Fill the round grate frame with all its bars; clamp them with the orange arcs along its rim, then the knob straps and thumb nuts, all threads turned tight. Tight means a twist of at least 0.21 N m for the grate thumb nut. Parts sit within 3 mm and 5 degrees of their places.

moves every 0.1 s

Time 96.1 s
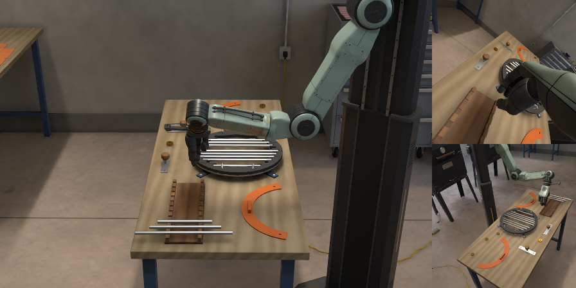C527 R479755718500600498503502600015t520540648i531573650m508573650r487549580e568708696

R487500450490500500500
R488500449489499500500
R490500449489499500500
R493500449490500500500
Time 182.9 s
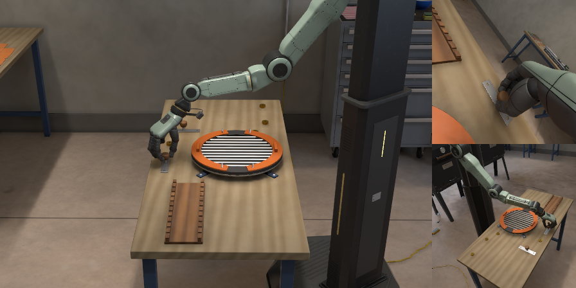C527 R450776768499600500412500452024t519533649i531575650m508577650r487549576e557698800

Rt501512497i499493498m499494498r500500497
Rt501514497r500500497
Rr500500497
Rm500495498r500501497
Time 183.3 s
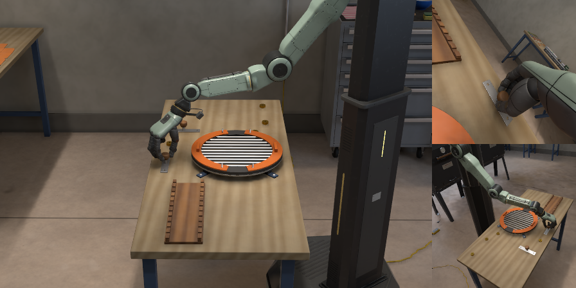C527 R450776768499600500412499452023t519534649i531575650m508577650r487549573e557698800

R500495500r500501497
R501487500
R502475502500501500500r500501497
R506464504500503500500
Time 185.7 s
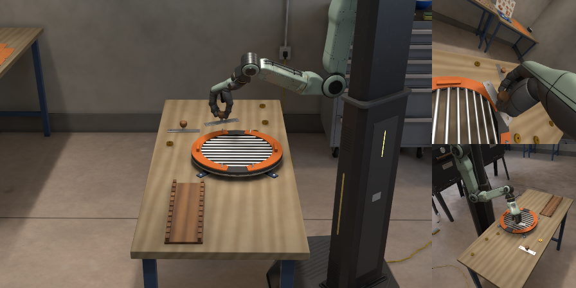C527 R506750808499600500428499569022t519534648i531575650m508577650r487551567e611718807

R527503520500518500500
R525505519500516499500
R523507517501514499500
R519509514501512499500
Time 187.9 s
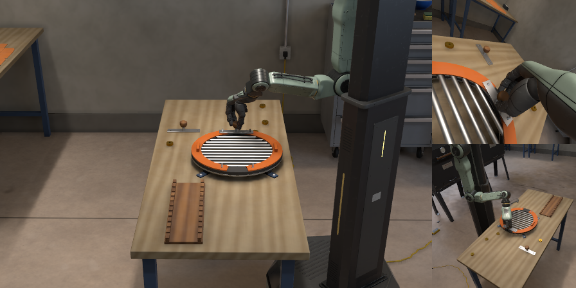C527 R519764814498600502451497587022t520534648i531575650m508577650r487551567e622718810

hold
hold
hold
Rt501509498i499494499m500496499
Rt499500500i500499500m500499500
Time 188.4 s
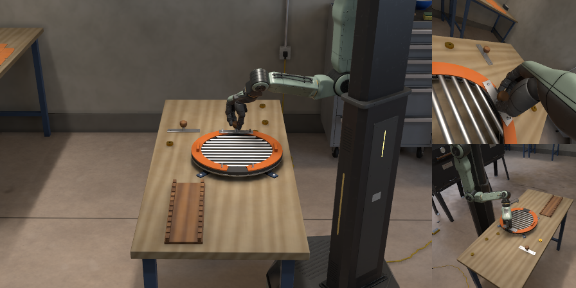C527 R519764814498600502451497587023t520534649i531575650m508577650r487551567e622718810

Rt500499500i500501500m500501500
hold
R500500500t501500500i500501500m500501500
Ri500501500m500501500
Rt500496500i500506500m500505500r500500501
Rt500491500i500510500m500508500r500498506
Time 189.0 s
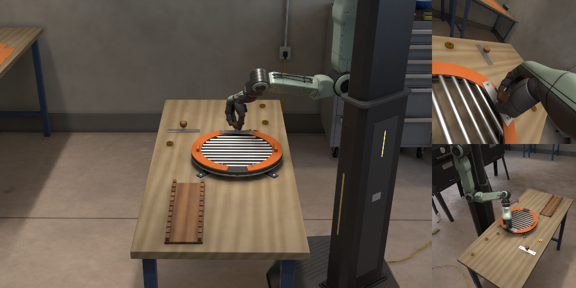C527 R519764814498600502451497587032t520530649i531580650m508581650r487551568e622718810

Rm500508500
Rt500497500r500499506
Rr500499507
hold
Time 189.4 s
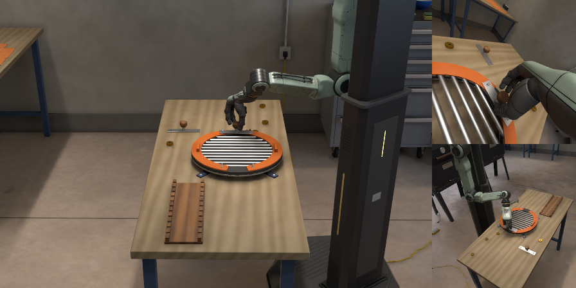C527 R519764814498600502451497587043t520525649i531587650m508588650r487549577e622718810

hold
hold
R500495500r500500501
R500487500
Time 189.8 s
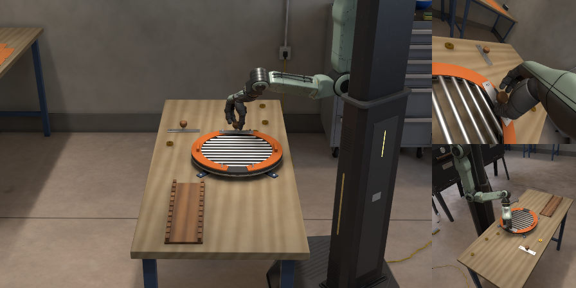C527 R519763814498600502451497587043t520525649i531587650m508588650r487548579e622718810

R494478503500498500500
R484471508500495500500
R471473514500493499500
R459482519500490499500
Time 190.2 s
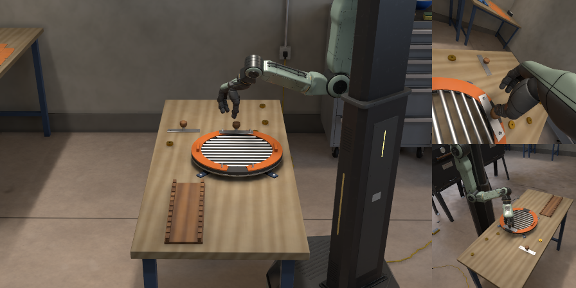C527 R513753818498600502446498584043t520525649i531587650m508588650r487548580e615718809

R453491523500488499500
R452497524499487500500
R451499524499487500500
R452500524500487500500
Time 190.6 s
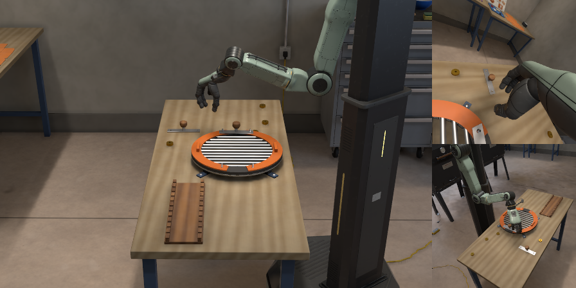C527 R492750828500600500431500572043t520525649i531587650m508588650r487548580e599717809

R452503524500487501500
R452508523500487501500
R456516520500488501500
R463525517500490501500
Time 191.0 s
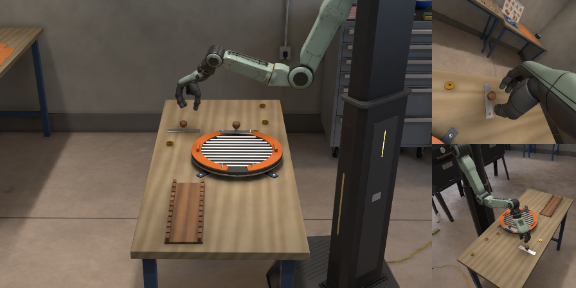C527 R471754838501600500418501557043t520525649i531587650m508588650r487548580e582712814

R475529512500494501500
R488526506500497501500
R497518500
R501508499
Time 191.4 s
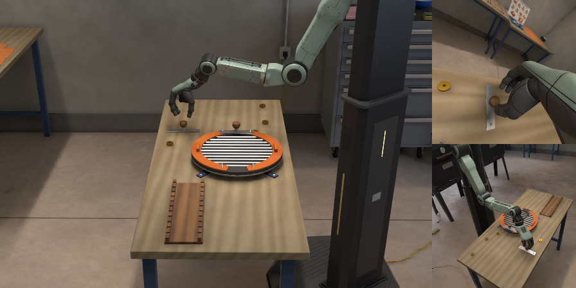C527 R464764842501600499415501552043t520525649i531587650m508588650r487548580e576710816

hold
hold
hold
hold
hold
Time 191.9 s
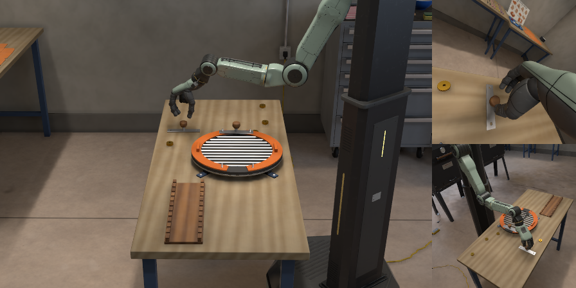C527 R464765842500600500415500552043t520525649i531587650m508588650r487548580e577710816

R500506499
R500513499
R500519499
R500522499
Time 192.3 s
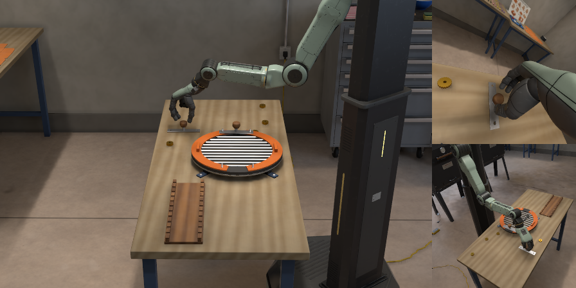C527 R464771842500600499415501552043t520525649i531587650m508588650r487548580e577710816

R500518499
R500512499
R500506500
R501502500501500500500
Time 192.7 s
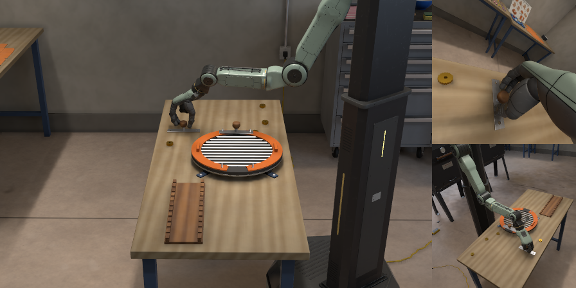C527 R464776841500600500415500552043t520525649i531587650m508588650r487548580e577710816

hold
hold
hold
Rt500504500i500496500m500496500
Rt500506500i500494500m500495500
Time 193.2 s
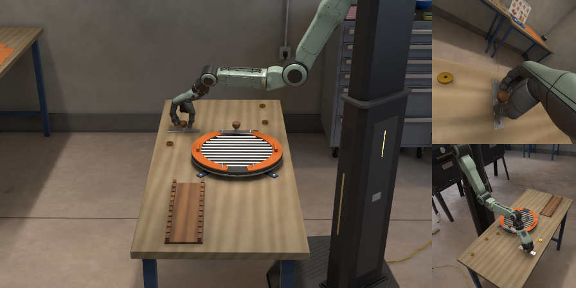C527 R464776841500600500415500552039t520527649i531584650m508586650r487548580e577710816

Ri500494500m500495500
Rt500505500i500494500m500495500
Rt500504500i500494500m500495500
Rt499505500i500494500m500495500
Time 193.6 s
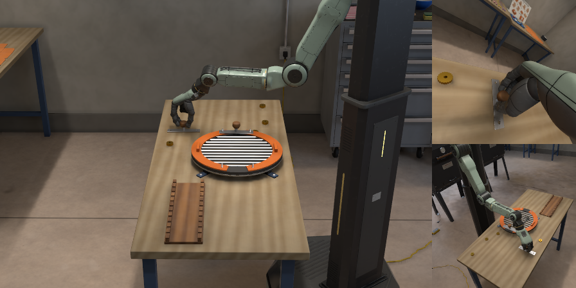C527 R464776841500600500415500552027t520533649i531578650m508579650r487548580e577710816

Rt499505500i499499500m500495500
R500500500t500501499i499497499m500499499
Rt501508497i499494498m500497498r500500499
Rt502514496i499491498m500494497r500500496
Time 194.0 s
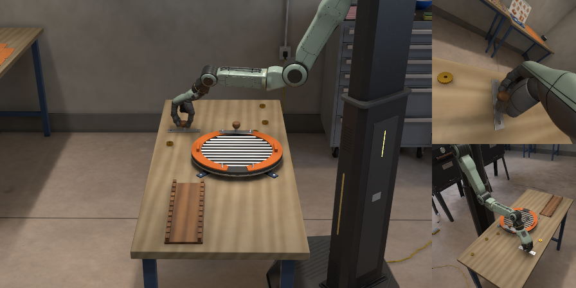C527 R464776841500600500415500552024t519533648i531576650m508578649r487548579e577710816

Rt502515497
Rr500500496
Rt502514496r500500497
Rt502514496i499492497m499494498r500500497
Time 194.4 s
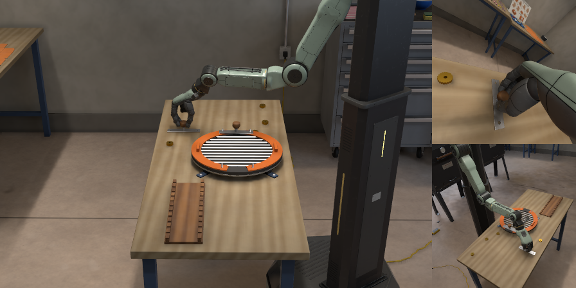C527 R464776841500600500415500552023t520534649i531576650m508577649r487549574e577710816

Rr500500497
Rt501515496r500501497
R500494500i498492498m500494498r500501497
R500485500r500501497
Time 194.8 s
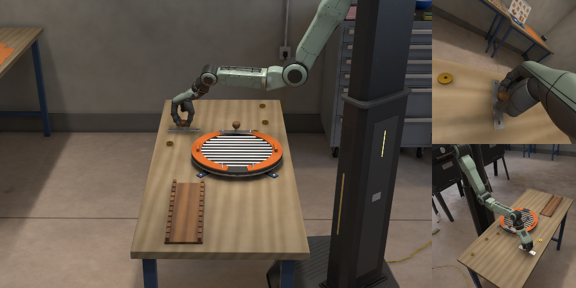C527 R464774841500600500415500552023t519534648i531575650m508577649r487549570e577710816

R501473498
R504460493t502515496r500501498
R509454485t502517495i498491497m500493497r500502499
R514457475t502519495i498490497m500492497
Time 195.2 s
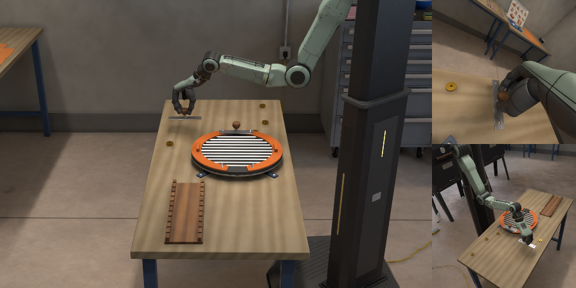C527 R467757837500600500415500552023t519535648i531575650m508577649r487551568e579711814

R519466464
R524478457
R526488452
R528495451
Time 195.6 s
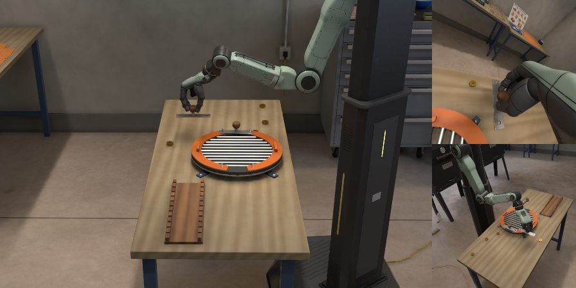C527 R477749817500600501415499552022t519535648i531575650m508577649r487552568e587714809

R528499450
R528501450
R527501450
R527500450
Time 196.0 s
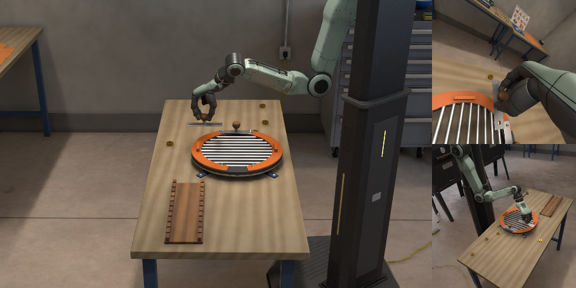C527 R489749796500600501415499552022t519535648i531575650m508577649r487552568e596716804

R528500451
R528500451
R528500450
R527500450
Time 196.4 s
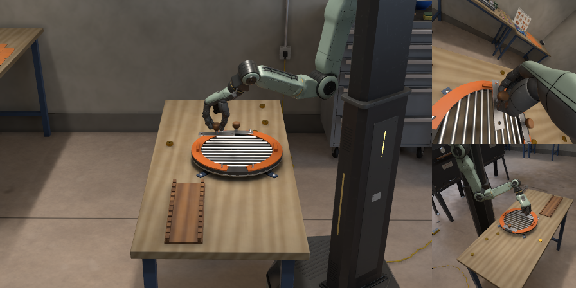C527 R501749774500600501415499552022t519535648i531575650m508577649r487552568e601717801

R527501451
R526502452
R524504455
R522507459
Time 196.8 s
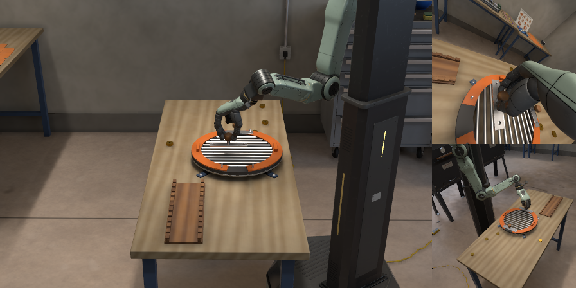C527 R511750754500600501415499552022t519535648i531575650m508577649r487552568e602716796

R519511467
R513513476
R508511486
R504508493
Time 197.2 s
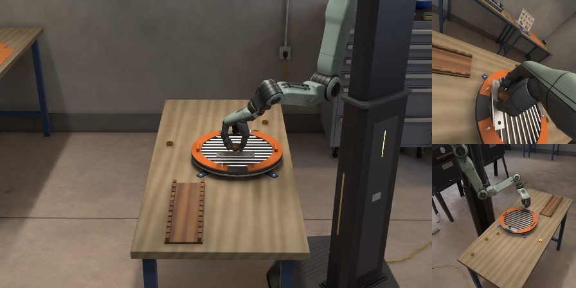C527 R516755745500600501415500552022t519535648i531575650m508577649r487552568e602716793

R502505497
R501502499
hold
hold
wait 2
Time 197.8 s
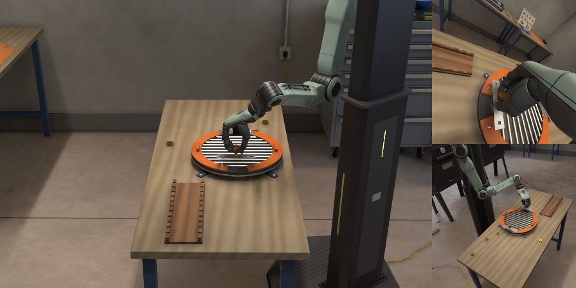C527 R517756744500600500415500552022t519535648i531575650m508577649r487552568e603716793

R503505493501499501500
R505509488502498502500
R504508490502498501500
R502506495
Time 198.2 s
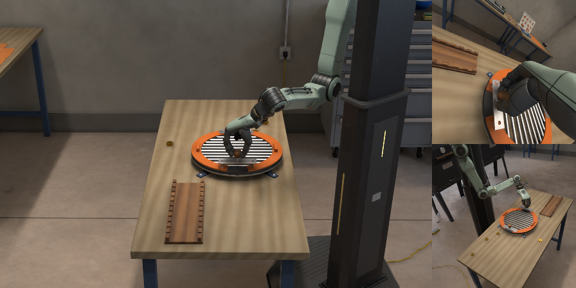C527 R518759740499600503413498550022t519535648i531575650m508577649r487552568e603716792

R500507499
R500508501
R500510501
R501510500
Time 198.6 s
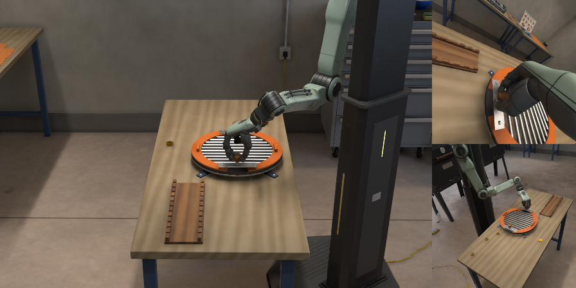C527 R518764741499600503413498550022t519535648i531575650m508577649r487552568e603716792

R501506500
R500502500
hold
hold
hold
